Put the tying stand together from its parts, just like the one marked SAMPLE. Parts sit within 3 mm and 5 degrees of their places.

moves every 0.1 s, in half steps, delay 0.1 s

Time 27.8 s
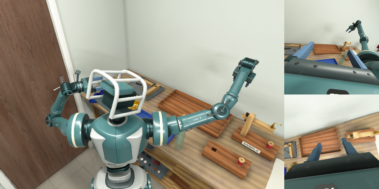C538 R650674512525586545578510438066e597673447 L439660487587507548548494413110e350721462

B527495580
B528495582
B528495583
B528495582
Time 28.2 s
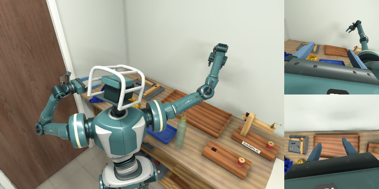C538 R626674559514586549589510456066e589673479 L424660490575507565566494425110e344721449

B528495580
B527495579
B526495575
B524495571
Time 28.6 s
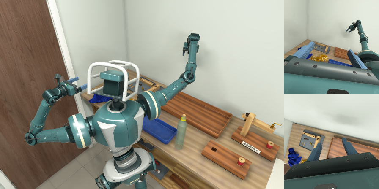C538 R580675610500586551598510482066e564673527 L405660489555507583584493446110e339721426

B522496566
B520496561
B519496555
B516496547
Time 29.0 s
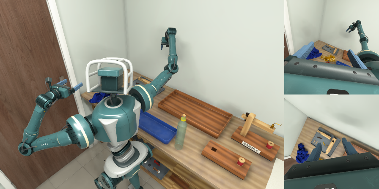C538 R540674638490586551599510502066e541673553 L392660485537507592593494463110e340721410

B513497539
B511498532
B508498523
B505498515
